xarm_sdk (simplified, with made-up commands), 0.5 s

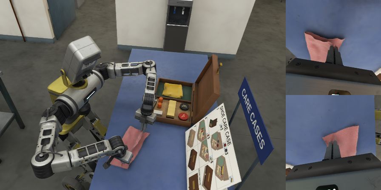R 425 -195 46, 0 24 -97, -100 2 0, 2. L 431 29 47, -1 -25 -97, 100 -3 0, 2. Base. Camera 744 -717 1037, -30 69 -66, 91 42 3
right.set_servo_cartesian([424.8, -195.1, 46.3, 179.8, 14.1, -91.2])
right.set_gripper_position(16)
left.set_servo_cartesian([431.3, 28.9, 47.1, 180.0, 14.5, 88.5])
left.set_gripper_position(15)
base.move(0.0, 0.0, 0.0)

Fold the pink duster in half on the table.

right.set_servo_cartesian([429.2, -195.1, 23.5, 180.0, 14.1, -91.2])
right.set_gripper_position(132)
left.set_servo_cartesian([435.4, 28.6, 24.9, 179.7, 14.5, 88.5])
left.set_gripper_position(131)
